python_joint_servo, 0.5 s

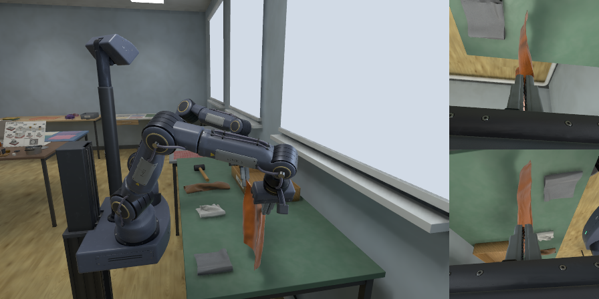R joints 35 26 12 68 6 90 -112, 474 -380 302, 2 52 -85, -100 4 0, 2. L joints -23 47 27 71 -19 64 -41, 475 -150 299, 0 -40 -92, 100 0 0, 2. Torso joints 596. Base. Camera 198 -1098 688, 19 95 -25, 98 -20 0
right.servo_j([0.603, 0.449, 0.202, 1.192, 0.105, 1.566, -1.955])
right.gripper.move(0.002)
left.servo_j([-0.394, 0.824, 0.470, 1.238, -0.326, 1.114, -0.713])
left.gripper.move(0.002)
torso.move(0.596)
base.move(0.000, 0.000, 0.000)

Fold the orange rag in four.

right.servo_j([0.619, 0.462, 0.223, 1.176, 0.088, 1.583, -1.980])
right.gripper.move(0.000)
left.servo_j([-0.403, 0.826, 0.465, 1.230, -0.332, 1.127, -0.707])
